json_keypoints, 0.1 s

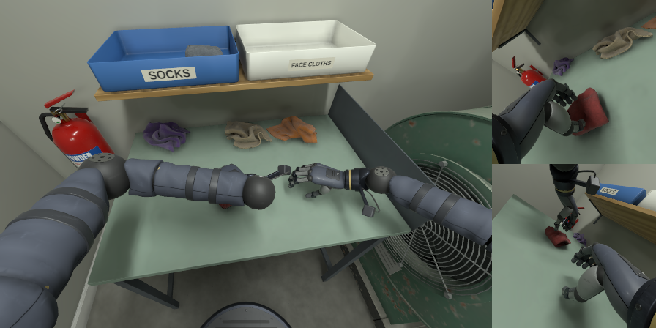R 497 -178 853, 16 47 -87, 28 82 50, 56, tips 15 11 124, 21 82 125, 4 82 125, -12 83 122, -27 85 109. L 496 45 874, 19 13 -97, -80 -56 -23, 44, tips 15 -18 125, 21 -77 125, 4 -77 125, -12 -78 121, -28 -79 109. Base. Head 0 49. Camera 129 0 1399, 66 0 -75, 0 -100 0
{"right": {"points": [477.4, -234.8, 956.7, 486.3, -209.4, 833.7, 507.9, -147.1, 871.7], "thumb": [15.0, 11.1, 124.2], "index": [20.8, 82.2, 125.4], "middle": [3.9, 82.3, 125.4], "ring": [-12.3, 82.9, 121.9], "little": [-27.4, 85.0, 109.0]}, "left": {"points": [472.2, 29.1, 990.5, 469.9, 26.8, 866.3, 521.2, 62.5, 881.3], "thumb": [15.2, -17.5, 124.7], "index": [20.6, -77.0, 125.4], "middle": [3.8, -76.6, 125.2], "ring": [-12.4, -77.6, 121.4], "little": [-27.7, -79.4, 108.9]}, "base": [0.0, 0.0, 0.000], "head": [0.000, 0.849]}

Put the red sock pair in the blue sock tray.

{"right": {"points": [477.1, -234.9, 956.6, 486.2, -209.3, 833.7, 507.7, -147.3, 871.6], "thumb": [15.1, 11.6, 124.2], "index": [20.7, 82.3, 125.4], "middle": [4.0, 82.8, 125.0], "ring": [-12.3, 83.1, 121.9], "little": [-27.4, 84.7, 108.7]}, "left": {"points": [458.1, 21.5, 984.9, 458.0, 20.9, 860.6, 511.3, 54.3, 877.4], "thumb": [15.2, -16.8, 124.7], "index": [20.5, -76.9, 125.0], "middle": [3.8, -77.3, 125.2], "ring": [-12.4, -78.2, 121.4], "little": [-27.7, -79.6, 108.8]}, "head": [0.002, 0.846]}
